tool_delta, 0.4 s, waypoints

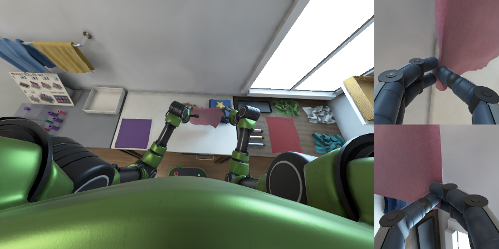R 253 732 428, -23 60 77, 2 -79 62, 0, tips 0 -3 145, 12 -1 146, -12 6 148. L 20 732 436, 29 62 73, -3 77 -64, 0, tips 0 8 145, 12 -7 148, -12 -6 147. Base. Head 3 66. Camera 1826, 0 91 41, 100 0 0

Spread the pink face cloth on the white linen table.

R495505507500500500500t500525484i500482489m500477488 L499495508500500500500t500474484i500523487m500521488 B500500500
